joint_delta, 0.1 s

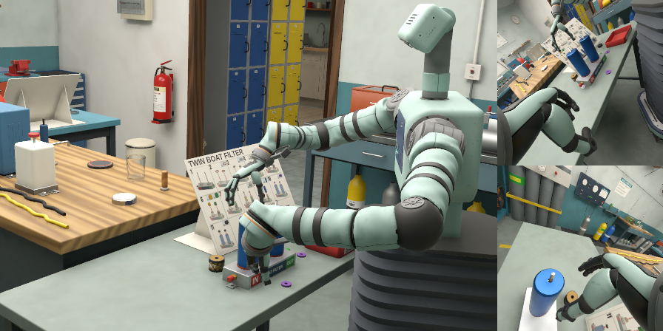R joints 56 38 -53 109 70 -78 80, 465 -2 207, -12 29 -95, 93 38 0, 71, tips 13 -3 105, 18 81 106, 3 81 105. L joints 15 77 -24 103 129 -70 -27, 378 339 148, -16 -10 -98, -50 87 -1, 21, tips 14 -16 90, 14 -63 92, 5 -36 62. Torso joints 323. Base. Camera 243 1534 722, 14 -96 -26, -99 -15 4

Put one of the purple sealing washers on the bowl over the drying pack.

R502505503500508500496499t500501500i499499500m500499500 L499500500499501500499501t500500500i500500500m500500500 B500500500
